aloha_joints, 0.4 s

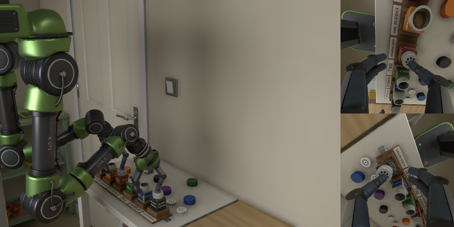R joints -9 -15 132 -20 -79 -152, 407 -204 959, 4 0 -100, -93 37 -4, 46, tips 0 -31 144, 12 32 146, -12 31 146. L joints -37 -7 124 -26 -83 -145, 405 36 958, 4 0 -100, 100 5 4, 46, tips 0 33 144, 12 -31 147, -12 -31 146. Torso joints 689. Base. Camera -296 -1220 1596, 60 75 -27, 78 -62 -1
[-0.649, -0.122, 2.167, -0.451, -1.453, -2.525, 0.37, 0.000, 0.033, 0.144, 0.012, -0.031, 0.147, -0.012, -0.031, 0.146, -0.163, -0.268, 2.299, -0.347, -1.379, -2.649, 0.36, 0.000, -0.031, 0.144, 0.012, 0.032, 0.146, -0.012, 0.031, 0.146, 0.689, 0.000, 0.000, 0.000]

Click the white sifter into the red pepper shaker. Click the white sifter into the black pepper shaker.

[-0.604, -0.064, 2.177, -0.400, -1.548, -2.587, 0.46, 0.000, 0.040, 0.148, 0.012, -0.036, 0.147, -0.012, -0.036, 0.146, -0.142, -0.198, 2.303, -0.349, -1.509, -2.637, 0.49, 0.000, -0.044, 0.148, 0.012, 0.036, 0.146, -0.012, 0.036, 0.147, 0.687, 0.000, 0.000, 0.000]
